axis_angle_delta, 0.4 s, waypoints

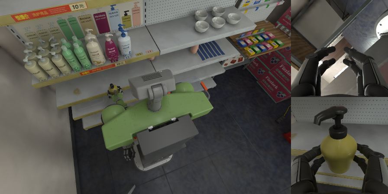R 486 180 804, 93 10 -36, 12 -99 2, 71, tips 18 -44 147, 18 42 146, -18 43 146, -18 -45 147. L -67 235 452, -97 14 -19, 4 -71 -71, 20, tips 18 18 146, 18 -18 147, -18 -18 147, -18 18 147. Base. Camera -208 134 1863, 44 -16 -88, -35 -94 0

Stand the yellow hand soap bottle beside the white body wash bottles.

right position: -2.4 -4.1 1.4; rotation: -0.07 0.31 0.95 15.3; gripper: 5.6; thumb: 0.0 2.6 -0.5; index: 0.0 -3.6 -0.9; middle: 0.0 -3.6 -0.9; ring: 0.0 3.7 -0.8
left position: 0.0 0.0 0.0; rotation: 0.93 -0.26 -0.26 0.1; gripper: 1.9; thumb: 0.0 0.0 0.0; index: 0.0 0.1 0.0; middle: 0.0 0.0 0.0; ring: 0.0 0.0 0.0
base: 0.0 0.0 0.0
